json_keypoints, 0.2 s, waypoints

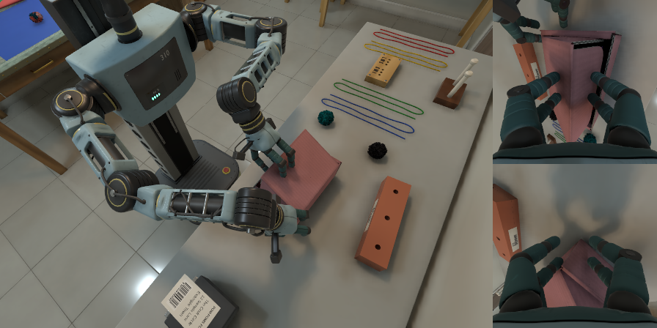R 669 -129 61, 26 33 -91, -78 -48 -40, 40, tips 19 -28 131, 19 28 131, -19 28 131, -19 -27 131. L 564 -29 125, 54 -2 -84, -84 4 -54, 42, tips 19 30 131, 19 -29 131, -19 -29 131, -19 29 131. Base. Camera 719 -317 688, -35 37 -86, 80 59 -7
{"right": {"points": [637.8, -168.3, 169.9, 692.6, -114.7, 72.9, 645.8, -143.3, 49.1], "thumb": [18.6, -28.2, 131.0], "index": [18.6, 27.7, 130.9], "middle": [-18.6, 27.9, 131.2], "ring": [-18.6, -26.7, 131.1]}, "left": {"points": [498.5, -26.4, 225.5, 537.4, -28.0, 107.8, 589.7, -30.6, 141.6], "thumb": [19.1, 29.8, 131.2], "index": [18.6, -28.7, 130.8], "middle": [-18.6, -29.2, 131.3], "ring": [-18.6, 28.7, 131.4]}, "base": [0.0, 0.0, 0.000]}

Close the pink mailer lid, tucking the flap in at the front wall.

{"right": {"points": [637.9, -168.2, 168.9, 692.5, -114.3, 71.8, 645.4, -143.3, 47.9], "thumb": [18.6, -28.6, 130.9], "index": [18.6, 28.0, 131.4], "middle": [-18.6, 28.4, 131.2], "ring": [-18.6, -21.4, 129.5]}, "left": {"points": [499.8, -26.8, 222.2, 537.9, -28.3, 104.6, 588.5, -30.9, 136.1], "thumb": [18.1, 27.4, 131.1], "index": [18.6, -27.4, 131.3], "middle": [-18.6, -27.8, 131.3], "ring": [-18.6, 27.4, 131.2]}, "base": [0.0, -0.1, 0.000]}
